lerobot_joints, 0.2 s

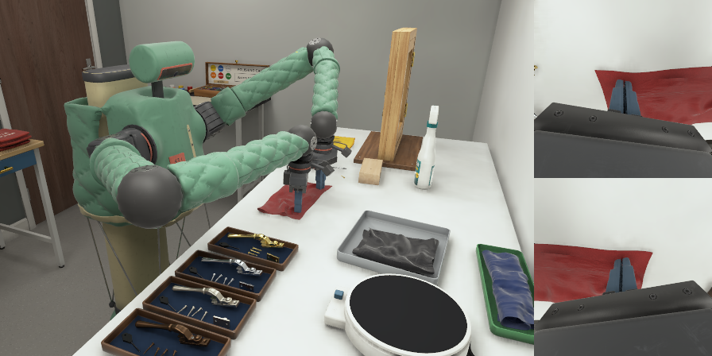R joints 103 39 -95 122 -80 88 -116, 615 -66 18, 0 0 -100, 30 -95 0, 2. L joints 129 39 -125 124 110 -68 53, 617 126 17, 1 0 -100, -32 -95 0, 2. Torso joints 457. Base. Camera 1003 -1059 558, -41 83 -39, 90 45 0
{"right_j1.pos": 103.1, "right_j2.pos": 39.2, "right_j3.pos": -94.6, "right_j4.pos": 122.0, "right_j5.pos": -79.7, "right_j6.pos": 87.8, "right_j7.pos": -115.5, "right_grip.pos": 2, "left_j1.pos": 128.7, "left_j2.pos": 38.9, "left_j3.pos": -124.9, "left_j4.pos": 124.0, "left_j5.pos": 110.3, "left_j6.pos": -67.8, "left_j7.pos": 53.3, "left_grip.pos": 2, "t1.pos": 457.2, "forward.pos": 0.0, "left.pos": 0.0, "turn_left.pos": 0.0}

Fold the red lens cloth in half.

{"right_j1.pos": 103.0, "right_j2.pos": 39.5, "right_j3.pos": -94.6, "right_j4.pos": 121.9, "right_j5.pos": -79.7, "right_j6.pos": 87.9, "right_j7.pos": -115.9, "right_grip.pos": 11, "left_j1.pos": 128.7, "left_j2.pos": 39.3, "left_j3.pos": -125.0, "left_j4.pos": 123.9, "left_j5.pos": 110.2, "left_j6.pos": -68.0, "left_j7.pos": 52.9, "left_grip.pos": 11, "t1.pos": 457.2, "forward.pos": -0.1, "left.pos": 0.0, "turn_left.pos": 0.0}
